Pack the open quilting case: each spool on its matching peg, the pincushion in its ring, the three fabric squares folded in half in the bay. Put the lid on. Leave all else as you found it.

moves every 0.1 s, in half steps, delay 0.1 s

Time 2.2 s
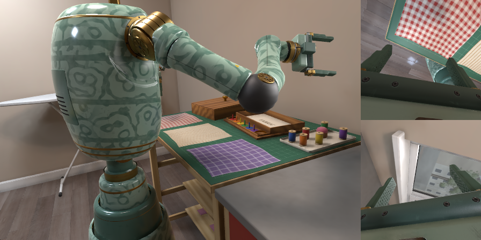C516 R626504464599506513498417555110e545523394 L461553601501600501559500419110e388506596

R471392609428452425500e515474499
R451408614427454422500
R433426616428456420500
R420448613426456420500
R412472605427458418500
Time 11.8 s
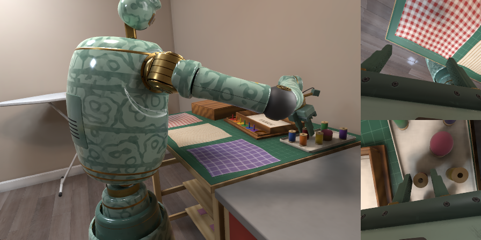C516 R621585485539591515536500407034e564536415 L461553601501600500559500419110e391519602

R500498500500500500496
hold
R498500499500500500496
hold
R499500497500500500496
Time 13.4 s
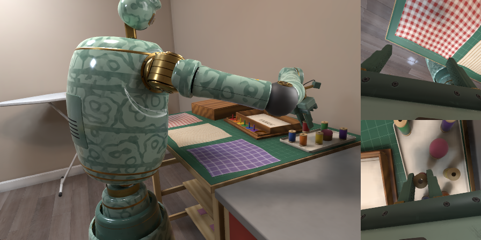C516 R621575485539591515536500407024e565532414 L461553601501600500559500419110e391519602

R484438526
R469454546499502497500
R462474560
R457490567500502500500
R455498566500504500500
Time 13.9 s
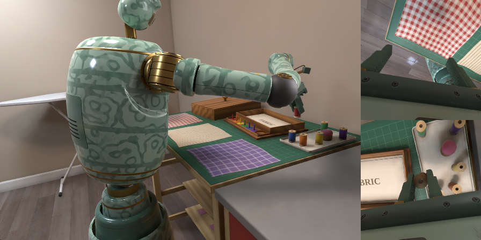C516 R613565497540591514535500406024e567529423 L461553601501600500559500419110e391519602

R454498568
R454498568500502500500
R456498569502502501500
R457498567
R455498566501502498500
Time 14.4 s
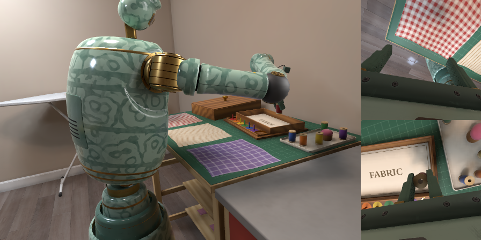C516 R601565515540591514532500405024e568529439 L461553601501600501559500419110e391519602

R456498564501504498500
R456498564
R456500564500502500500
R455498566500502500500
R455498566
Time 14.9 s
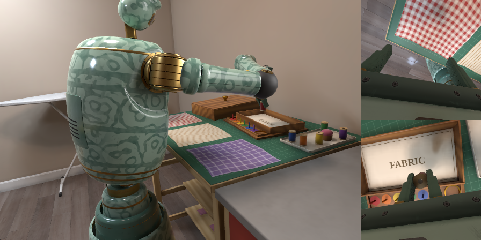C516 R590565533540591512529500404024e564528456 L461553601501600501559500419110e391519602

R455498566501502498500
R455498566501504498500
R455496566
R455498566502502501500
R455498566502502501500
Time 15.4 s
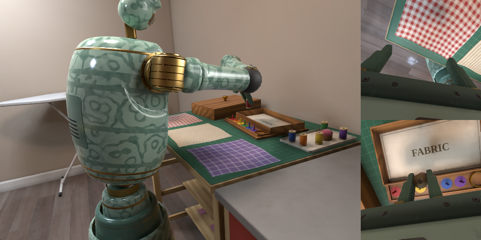C516 R578565551540591511527500404024e556526474 L461553601501600501559500419110e391519602

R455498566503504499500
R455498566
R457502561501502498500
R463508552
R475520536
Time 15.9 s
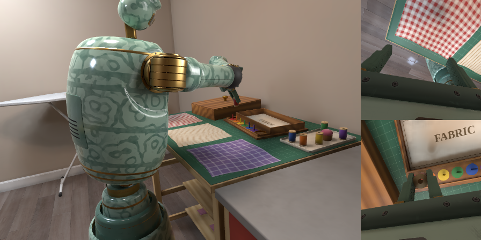C516 R567566567541591510524500403024e543523490 L461553601501600501559500419110e391519602

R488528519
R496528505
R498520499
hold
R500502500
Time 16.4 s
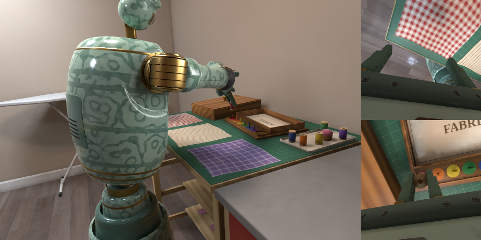C516 R566572570541591510524500403024e540526492 L461553601501600500559500419110e391519602

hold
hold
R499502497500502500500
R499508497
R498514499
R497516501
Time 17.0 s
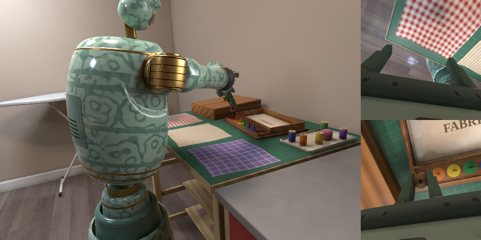C516 R566573570541591510524500403024e539527492 L461553601501600500559500419110e391519602

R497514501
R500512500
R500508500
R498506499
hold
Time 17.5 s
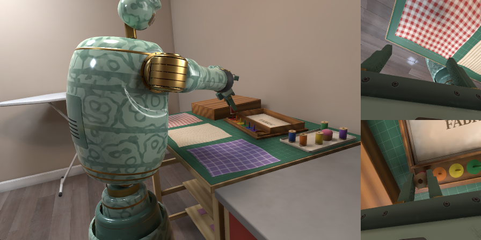C516 R566577570541591510524500403024e539528493 L461553601501600500559500419110e391519602

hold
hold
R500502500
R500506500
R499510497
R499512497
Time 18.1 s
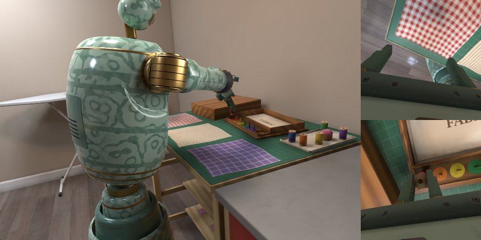C516 R565578570541591510524500403024e538529492 L461553601501600500559500419110e391519602

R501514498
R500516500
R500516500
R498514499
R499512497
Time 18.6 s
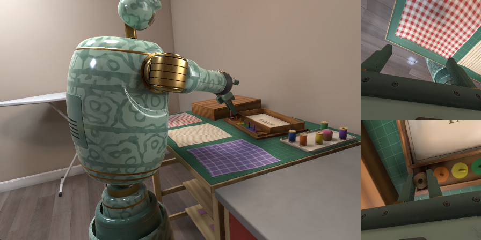C516 R565583570541591510523500403024e537531493 L461553601501600500559500419110e391519602

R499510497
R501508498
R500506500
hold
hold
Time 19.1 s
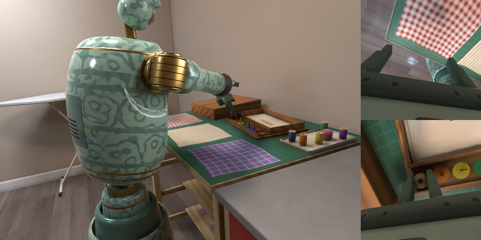C516 R566584570541590510524500403024e537531493 L461553601501600501559500419110e391519602

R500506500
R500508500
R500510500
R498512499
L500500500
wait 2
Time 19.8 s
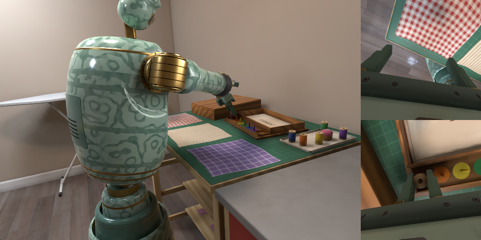C516 R566584570542590510523500403024e537531492 L461553601501600501559500419110e391519602

R498506499499500502510
R498502499
R500494500
hold
hold
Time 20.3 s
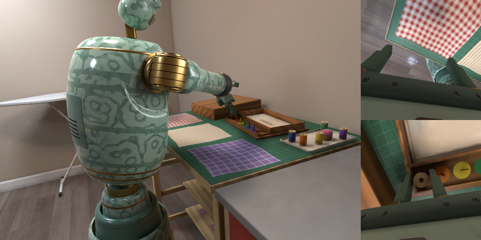C516 R565584570541591510524500403034e537531493 L461553601501600501559500419110e391519602

hold
hold
R501488498e504488500
R501476498
R501462496
R504454491
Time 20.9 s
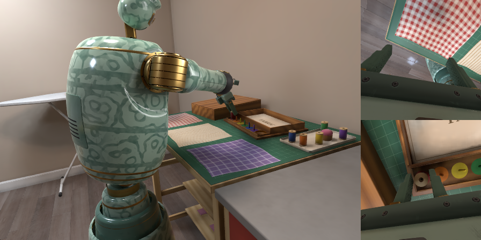C516 R565580569541591510524500403034e539529492 L461553601501600500559500419110e391519602

R510448474
R517448455
R524460439
R528478429
R530492424e555504429
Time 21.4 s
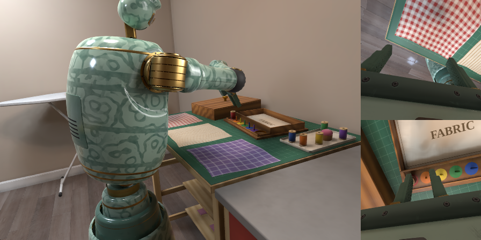C516 R570569557541590510524500403034e551528480 L461553601501600500559500419110e391519602

R530498422
R529500421
R529502421
R529502421
R529502421499500502503
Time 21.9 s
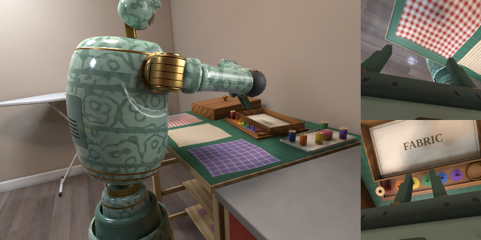C516 R578569537542590510524500403034e562529461 L461553601501600500559500419110e391519602

R528502423
R530500424
R528500423
R529500421
R529502421
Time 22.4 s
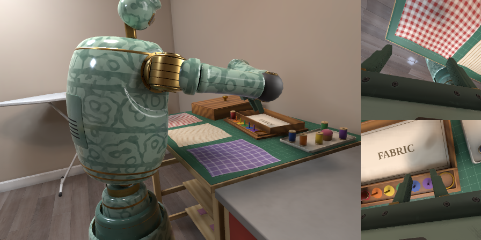C516 R585569517541590511524500403037e567529440 L461553601501600500559500419110e391519602

R528500423
R527500425
R528500423
R530500424499500502500
R530500424499500502503
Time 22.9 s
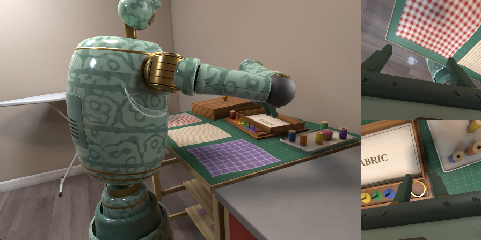C516 R593569497541590511524500403037e567529420 L461553601501600500559500419110e391519602

R528500423
R528500423
R528500423
R527500425
R527504431499502502500
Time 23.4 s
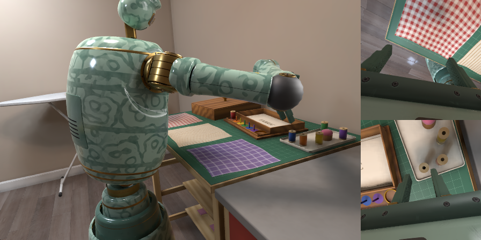C516 R600569477541590511524500403040e562526401 L461553601501600500559500419110e391519602

R525510441
R519522462
R515530482
R510528495
R506520500
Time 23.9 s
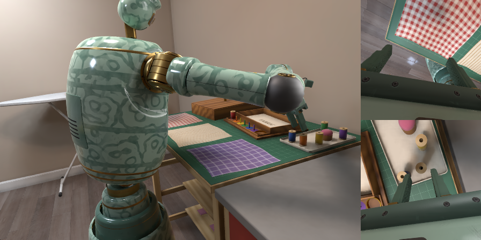C516 R605575468541591510524500403040e559526395 L461553601501600500559500419110e391519602

hold
hold
hold
R503508499
R508518501
R512528502
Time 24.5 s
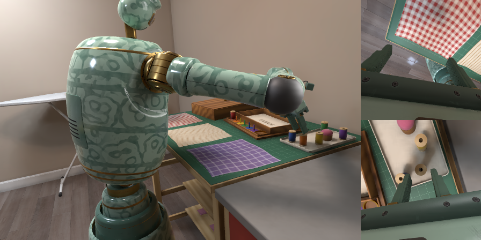C516 R606577468541591510523500403040e559528396 L461553601501600501559500419110e391519602

R512530502
R512528502
R510524502
R506518502
R504512501
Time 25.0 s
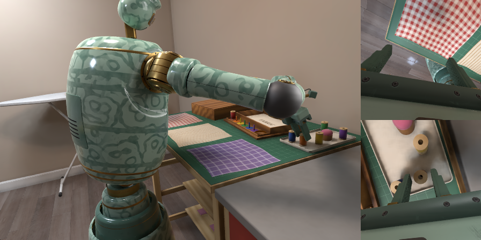C516 R609584469541591510523500403040e559531398 L461553601501600500559500419110e391519602

hold
hold
hold
R501498498500500500496
hold
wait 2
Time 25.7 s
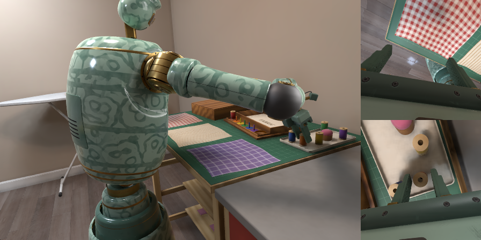C516 R610585469541591510524500403040e559531398 L461553601501600500559500419110e391519602

hold
R498500499500500500496
hold
R498500499500500500496
hold
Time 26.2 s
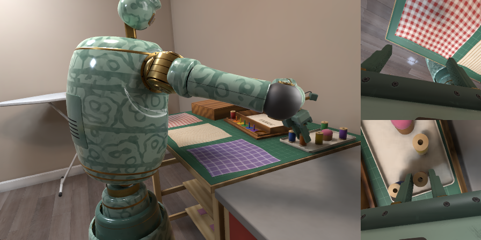C516 R610585469541591510523500403028e559531398 L461553601501600500559500419110e391519602

R500498500500500500496
hold
R500498500500500500496
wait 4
R500488500
R500476500
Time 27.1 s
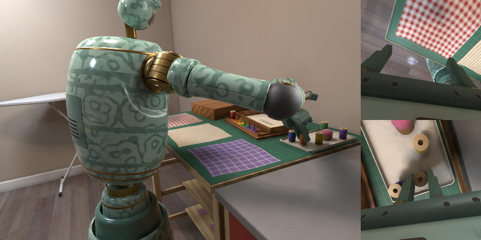C516 R610585469541591510524500403025e559531398 L461553601501600500559500419110e391519602

R500462500
R498450499
R497438501
R497432507
R488442530
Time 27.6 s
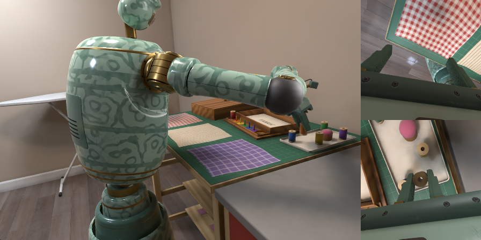C516 R610571470541591510524500403025e560526398 L461553601501600501559500419110e391519602

R476458551
R468478567
R466492570
R465498572501500498500
R467498573
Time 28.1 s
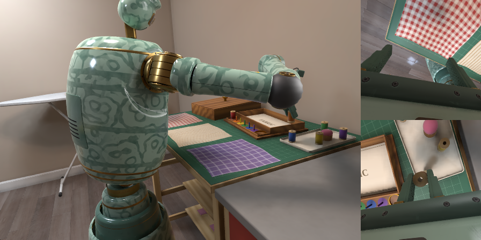C516 R602566486541591510523500403025e565527411 L461553601501600501559500419110e391519602

R465500572
R465500572
R465498572
R466498570
R465498572
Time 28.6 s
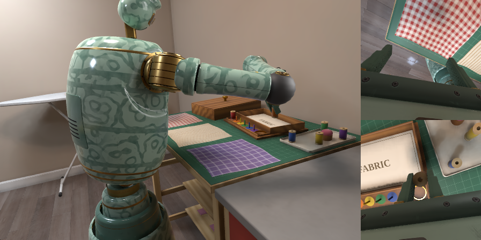C516 R593566505541591510523500403025e568528429 L461553601501600501559500419110e391519602

R463498572501498498500
R463498572
R466498570
R466498570
R465498572
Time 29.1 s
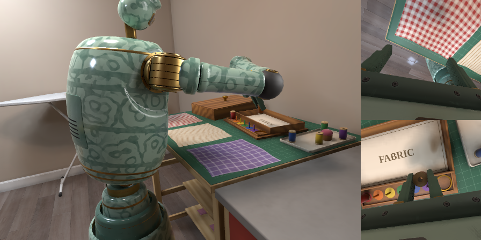C516 R584566525541591510524500403025e566527448 L461553601501600501559500419110e391519602

R463500572
R466498570
R466496570
R464498570
R464498570
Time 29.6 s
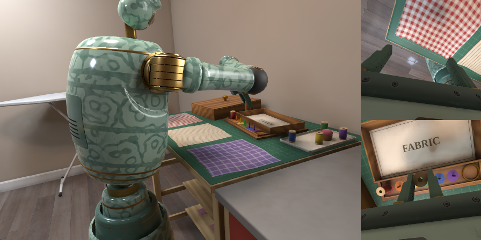C516 R575566544541591510524500403025e560526468 L461553601501600501559500419110e391519602

R466500570
R468504565
R473512554
R482524534
R492534514
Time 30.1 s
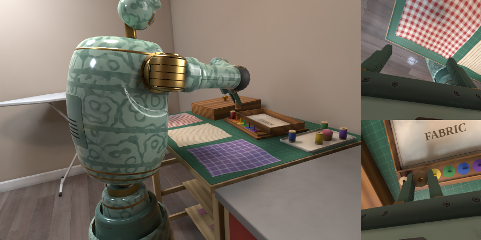C516 R568569559541591510524500403025e550526482 L461553601501600501559500419110e391519602

R499530502
R501520498
R501508498
hold
hold
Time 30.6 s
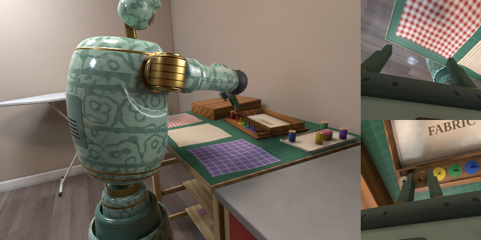C516 R568574559541591510524500403025e549529482 L461553601501600500559500419110e391519602

R496504499
R494508498
R494510498
R497510497
R497512497
R498512499
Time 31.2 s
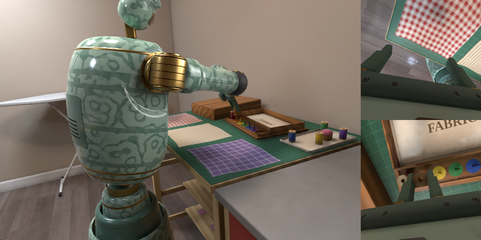C516 R567576559541591510524500403025e549530482 L461553601501600500559500419110e391519602

R498510499
R498512499
R501514498
R500516500
R498516499
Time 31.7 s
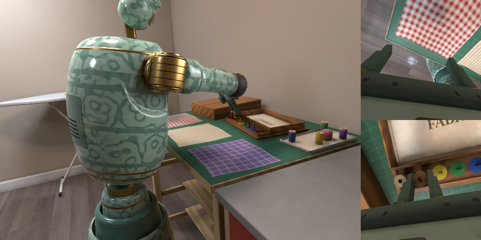C516 R567580559541591510524500403025e548532482 L461553601501600500559500419110e391519602

R498516499
R501512498
R501510498
R498506499
R498504499
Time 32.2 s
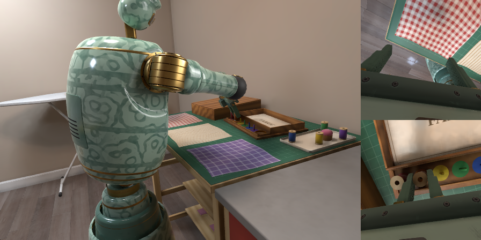C516 R567584559541591510524500403025e548534481 L461553601501600500559500419110e391519602

R498502499
hold
hold
R500502500500500500510
R500502500500500500507
hold
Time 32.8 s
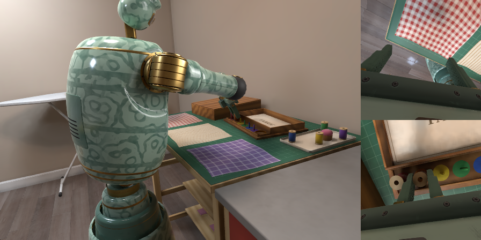C516 R567584559541591510524500403035e548534481 L461553601501600500559500419110e391519602

hold
hold
hold
R499486497
R499472497
R502460494
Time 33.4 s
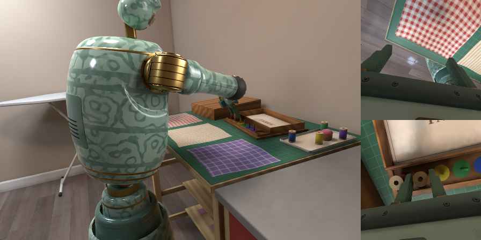C516 R567583559541591510524500403032e548533481 L461553601501600500559500419110e391519602

R506452490
R516446476
R525448458
R534462440
R540480430
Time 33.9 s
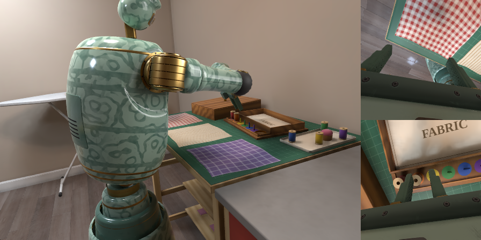C516 R571570552541591511524501403032e556528474 L461553601501600500559500419110e391519602

R544492427
R542500426497500501503
R542502426
R542500424
R542500424
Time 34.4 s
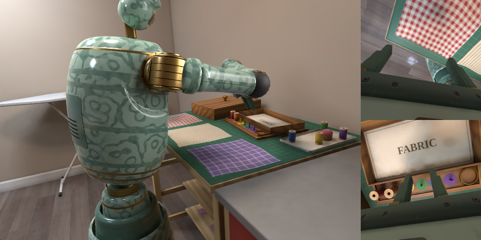C516 R582569533541591510524500403035e564529455 L461553601501600500559500419110e391519602

R540500425500502500500
R539500427
R541500428
R542500426
R542500424499500502503
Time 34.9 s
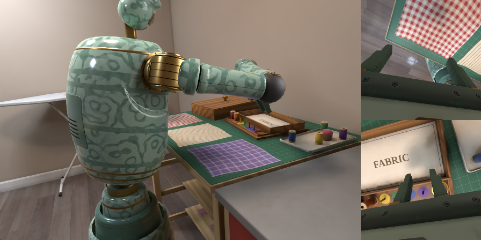C516 R593569514541590510524500403035e567530435 L461553601501600500559500419110e391519602

R542500426
R541500428
R539500427
R540500425
R542498426
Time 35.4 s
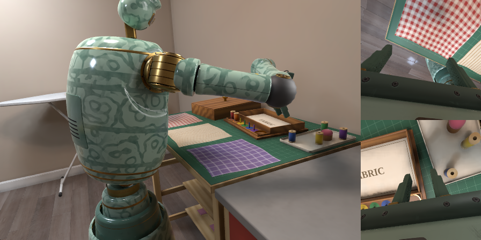C516 R604569494541591510524500403038e566529418 L461553601501600500559500419110e391519602

R542500424
R542500426
R539500427499500502503
R539502434
R535508443
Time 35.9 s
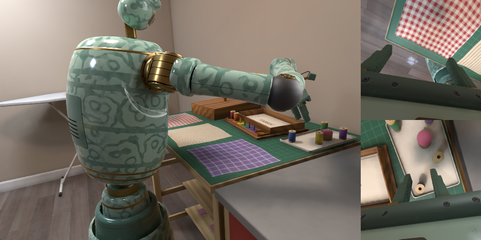C516 R615569475541591510524500403041e563527404 L461553601501600500559500419110e391519602

R527520463
R518530481
R510530495
R506520500
R502510501
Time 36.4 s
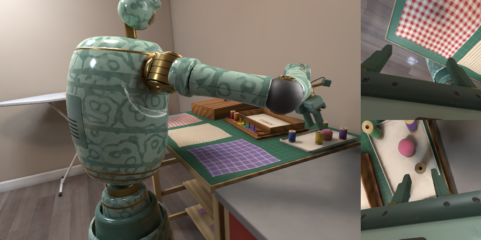C516 R621575469541591510524500403041e561529402 L461553601501600500559500419110e391519602

hold
hold
hold
R503504499
R506512500500500500497
R508520501
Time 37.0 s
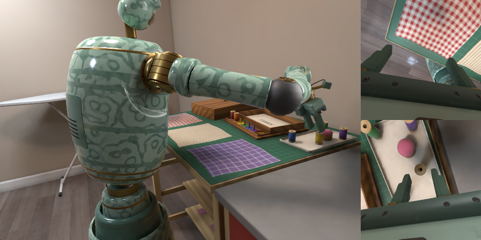C516 R621577469541591510524500403041e561529402 L461553601501600500559500419110e391519602

R509522504
R511522504
R512524502
R510522502
R508518501
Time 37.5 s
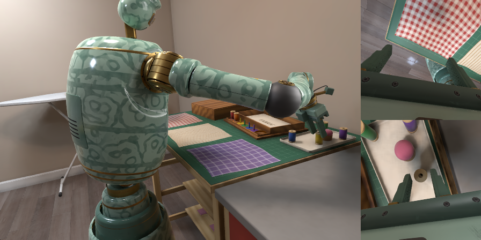C516 R624583469541591510524500403038e562532405 L461553601501600500559500419110e391519602

R506510502
R504506501
hold
hold
hold
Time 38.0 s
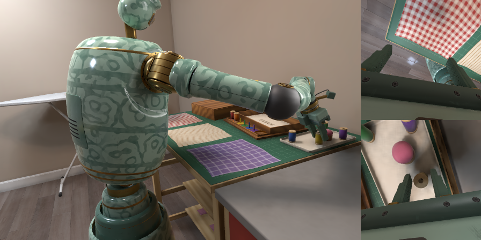C516 R626585470541591510524500403038e562533406 L461553601501600500559500419110e391519602

R499500497500500500496
hold
R500498500500500500496
R500498500
R500498500500500500496
hold
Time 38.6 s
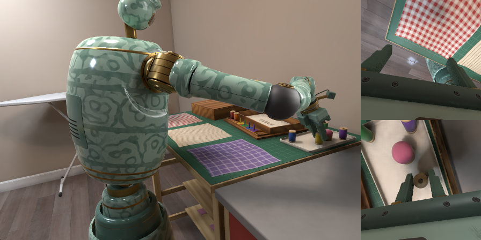C516 R626585470541591510524500403026e562533406 L461553601501600500559500419110e391519602

R500498500500500500496
hold
R498500499
hold
R498498499500500500496
R500498500
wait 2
